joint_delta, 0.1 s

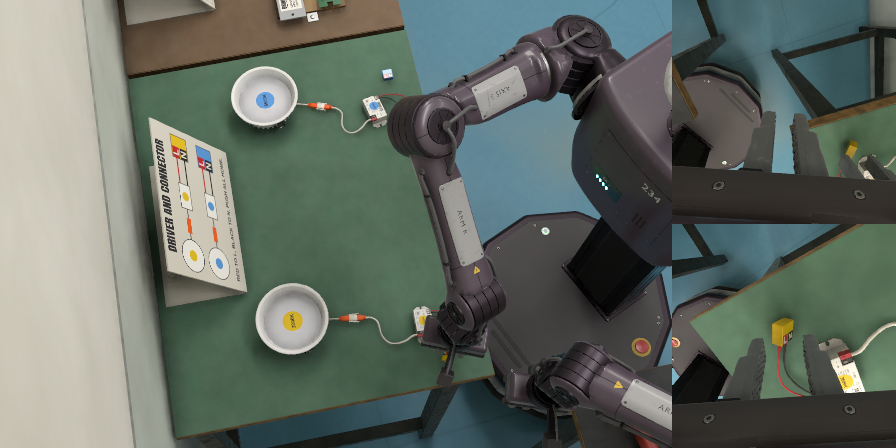R joints 106 4 -126 94 -54 13 -45, 445 2 42, 0 0 -100, 69 -72 0, 32. L joints 107 48 -117 123 -64 -4 31, 413 153 96, 12 -11 -99, 74 -65 16, 14. Torso joints 732. Base. Camera 815 228 1735, -19 -30 -93, -82 57 -2

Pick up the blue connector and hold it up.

R495552522539471476629500 L492441515493489505564500 B500500500
